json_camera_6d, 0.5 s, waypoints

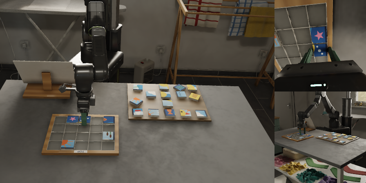R -226 115 1324, -7 83 55, -6 -55 83, 55. Base. Camera 862, 6 -83 -55
{"arm": {"position": [-0.226, 0.115, 1.324], "rotation": [-0.996, -0.025, -0.086, -0.058, -0.552, 0.832], "gripper": 0.055}, "base": [0.000, 0.000, 0.000]}

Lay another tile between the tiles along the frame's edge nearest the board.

{"arm": {"position": [-0.206, 0.070, 1.320], "rotation": [-0.996, -0.028, -0.083, -0.054, -0.551, 0.833], "gripper": 0.055}, "base": [0.000, 0.000, 0.000]}
